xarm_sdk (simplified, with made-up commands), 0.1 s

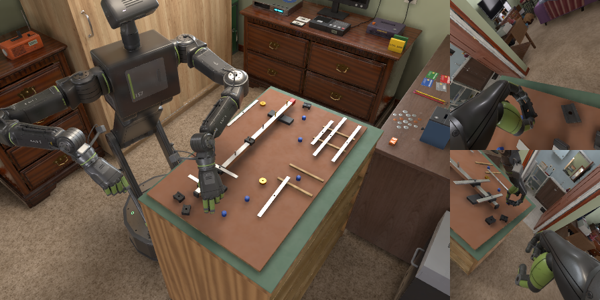R 403 -311 1011, 0 1 -100, 90 43 0, 15, tips 18 26 107, 17 68 107, 6 43 74, -10 40 66, -21 39 60. L 590 -78 934, 0 0 -100, -91 41 0, 31, tips 15 -23 124, 24 -68 125, 7 -68 125, -10 -40 60, -21 -40 54. Base. Camera 1237 -466 1926, -58 42 -70, 61 79 -3
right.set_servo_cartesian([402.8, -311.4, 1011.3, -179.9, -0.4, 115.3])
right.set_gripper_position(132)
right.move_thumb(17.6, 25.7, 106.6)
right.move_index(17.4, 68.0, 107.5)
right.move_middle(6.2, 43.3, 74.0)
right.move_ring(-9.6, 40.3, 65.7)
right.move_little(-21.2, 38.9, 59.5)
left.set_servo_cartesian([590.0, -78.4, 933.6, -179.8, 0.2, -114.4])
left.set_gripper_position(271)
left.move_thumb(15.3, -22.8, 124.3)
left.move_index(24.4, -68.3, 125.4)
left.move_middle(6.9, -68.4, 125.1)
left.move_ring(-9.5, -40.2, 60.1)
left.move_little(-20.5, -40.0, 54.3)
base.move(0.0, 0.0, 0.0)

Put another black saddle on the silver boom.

right.set_servo_cartesian([402.6, -310.8, 1011.7, -179.8, -0.3, 115.3])
right.set_gripper_position(135)
right.move_thumb(17.5, 25.4, 107.2)
right.move_index(17.4, 68.0, 107.4)
right.move_middle(6.2, 43.4, 73.7)
right.move_ring(-9.7, 40.0, 64.9)
right.move_little(-20.7, 39.4, 59.7)
left.set_servo_cartesian([564.8, -36.3, 957.9, -179.8, 0.2, -107.3])
left.set_gripper_position(139)
left.move_thumb(17.1, -43.5, 118.6)
left.move_index(22.9, -58.2, 122.6)
left.move_middle(5.9, -57.4, 122.1)
left.move_ring(-9.6, -40.2, 57.8)
left.move_little(-20.5, -39.8, 52.8)
